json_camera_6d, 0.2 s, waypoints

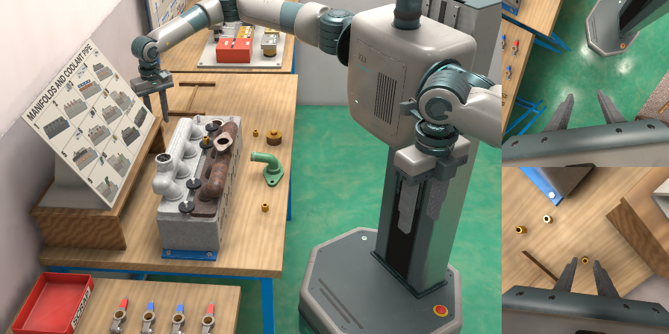R -311 -157 1770, 5 80 60, -85 35 -39, 40. L 315 97 982, 4 80 60, 88 -31 35, 58. Base. Camera 970, -4 -80 -60
{"right": {"position": [-0.311, -0.157, 1.770], "rotation": [0.519, 0.494, -0.698, -0.854, 0.346, -0.390], "gripper": 0.040}, "left": {"position": [0.315, 0.097, 0.982], "rotation": [-0.468, -0.514, 0.719, 0.883, -0.311, 0.352], "gripper": 0.058}, "base": [0.000, 0.000, 0.000]}

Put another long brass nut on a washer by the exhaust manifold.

{"right": {"position": [-0.309, -0.141, 1.782], "rotation": [0.686, 0.411, -0.600, -0.726, 0.443, -0.526], "gripper": 0.040}, "left": {"position": [0.315, 0.097, 0.982], "rotation": [-0.468, -0.515, 0.718, 0.883, -0.311, 0.352], "gripper": 0.058}, "base": [0.000, 0.000, 0.000]}
